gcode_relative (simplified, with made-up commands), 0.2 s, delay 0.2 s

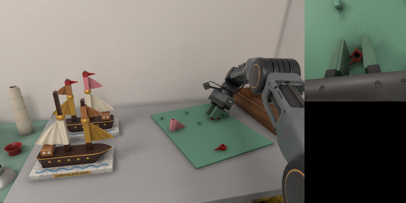R 632 -91 814, -10 53 -84, 98 18 0, 23. Base. Camera -105 317 1240, 89 -17 -41, -19 -98 0

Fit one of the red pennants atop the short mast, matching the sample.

G91 G1 X-0.7 Y2.2 Z14.6 A-0.2 B-1.4 C2.0 S20.5
